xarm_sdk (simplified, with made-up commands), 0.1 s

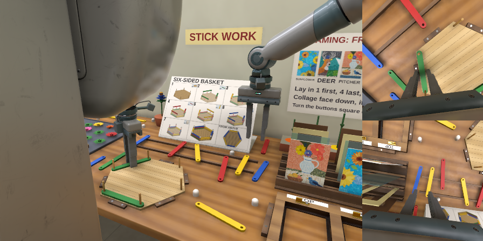R 564 -280 121, 0 0 -100, 19 98 0, 36. L 460 144 20, 0 0 -100, -67 -74 0, 28. Base. Camera -237 -238 440, 91 25 -32, 26 -96 -1
right.set_servo_cartesian([564.0, -279.8, 121.2, -179.7, 0.0, 169.1])
right.set_gripper_position(238)
left.set_servo_cartesian([459.6, 143.7, 20.4, 179.8, 0.1, -42.0])
left.set_gripper_position(185)
base.move(0.0, 0.0, 0.0)

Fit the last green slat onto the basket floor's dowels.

right.set_servo_cartesian([564.0, -279.8, 121.3, -179.7, 0.0, 169.1])
left.set_servo_cartesian([460.6, 144.4, 45.6, 179.9, 0.0, -42.0])
base.move(0.0, 0.2, 0.0)
